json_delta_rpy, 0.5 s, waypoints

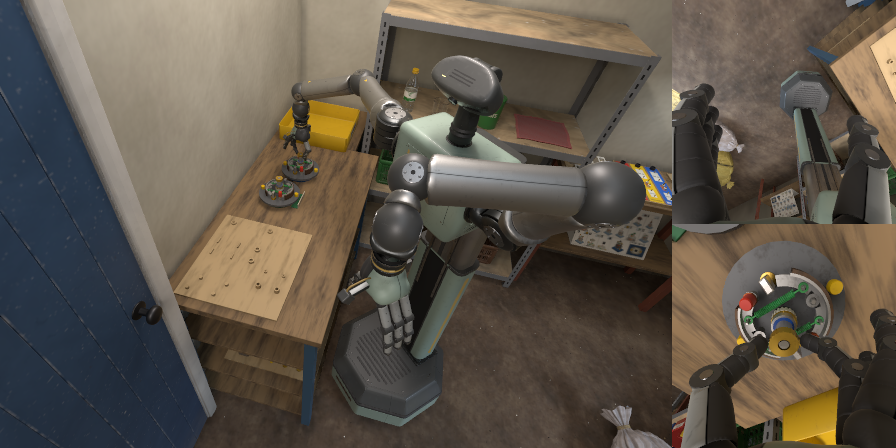R 104 -791 117, -1 -1 -100, 28 -96 0, 32, tips 0 -26 145, 23 86 140, 0 24 147, -23 86 141. L 493 265 508, 0 0 -100, 0 -100 0, 126, tips 0 76 145, 23 -74 147, 0 -74 147, -23 -74 147. Base. Camera 809 546 1135, -42 -58 -70, -85 52 8

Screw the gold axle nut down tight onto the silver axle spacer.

{"right": {"position": {"x": -0.9, "y": 1.3, "z": -0.5}, "rotation": {"roll": 0.3, "pitch": -0.4, "yaw": 58.3}, "grip": 0.26, "thumb": {"thumb_x": 0.0, "thumb_y": -0.3, "thumb_z": -0.1}, "index": {"index_x": 0.0, "index_y": 16.3, "index_z": -10.9}, "middle": {"middle_x": 0.0, "middle_y": 0.4, "middle_z": 0.1}, "ring": {"ring_x": 0.0, "ring_y": 15.9, "ring_z": -11.9}}, "left": {"position": {"x": 0.2, "y": 0.1, "z": -0.1}}, "base": {"forward": -0.1, "left": -0.1, "turn_left": 0.0}}
